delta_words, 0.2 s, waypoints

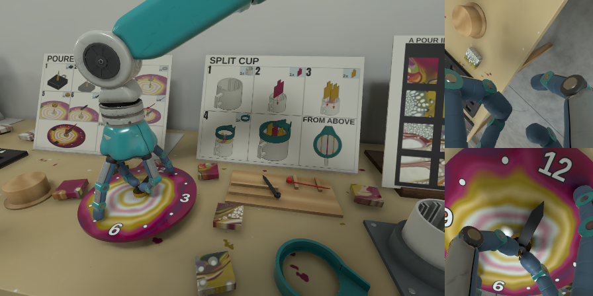R -148 239 311, 0 100 -1, 85 -1 -52, 8, tips 0 -9 110, 75 0 122, 0 12 111, -76 0 122. L -393 152 134, -20 86 46, 88 36 -30, 32, tips 0 26 122, 19 0 91, 0 -20 123, -19 0 91. Base. Head -34 27. Camera 1158, 0 45 89, 100 0 0

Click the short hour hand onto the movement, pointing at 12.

R left 1 down 1 away 1 open 5t500497500i501500500m500503500r500500500 L right 0 close 1t500499499i500500500m500500500r500500500 B500500500 E500500
